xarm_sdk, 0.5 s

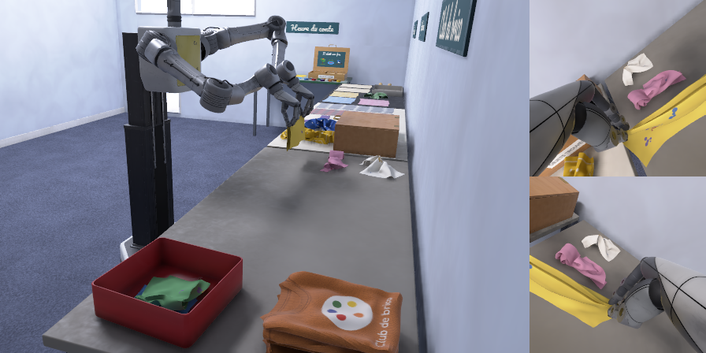R 620 -1 198, 1 0 -100, 100 1 1, 0, tips 17 41 134, 22 55 135, 3 51 135, -12 50 131. L 619 234 198, 2 0 -100, -100 0 -2, 0, tips 17 -40 134, 26 -51 135, 6 -51 135, -12 -52 131. Base. Camera 1127 -1769 586, -31 89 -33, 94 34 3
right.set_servo_cartesian([620.0, -1.0, 198.4, 179.4, 0.1, 90.3])
right.set_gripper_position(0)
right.move_thumb(16.9, 40.6, 134.1)
right.move_index(22.5, 55.1, 135.2)
right.move_middle(2.6, 50.6, 134.8)
right.move_ring(-11.5, 49.7, 130.8)
left.set_servo_cartesian([619.1, 233.6, 198.1, -179.1, -0.1, -89.8])
left.set_gripper_position(0)
left.move_thumb(16.7, -39.7, 134.4)
left.move_index(26.0, -51.3, 134.8)
left.move_middle(6.4, -51.4, 134.8)
left.move_ring(-11.5, -51.5, 131.4)
base.move(0.0, 0.0, 0.0)

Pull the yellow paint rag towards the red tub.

right.set_servo_cartesian([620.1, -2.1, 197.7, 179.4, 0.1, 90.3])
right.move_thumb(20.9, 72.4, 119.1)
right.move_index(20.9, 37.3, 126.9)
right.move_middle(5.4, 42.5, 129.9)
right.move_ring(-11.5, 52.0, 131.4)
left.set_servo_cartesian([619.4, 232.5, 197.4, -179.1, -0.1, -89.8])
left.move_thumb(20.7, -73.6, 118.4)
left.move_index(19.1, -33.6, 126.2)
left.move_middle(5.4, -43.1, 130.4)
left.move_ring(-11.5, -51.7, 131.3)
base.move(0.0, 0.1, 0.0)
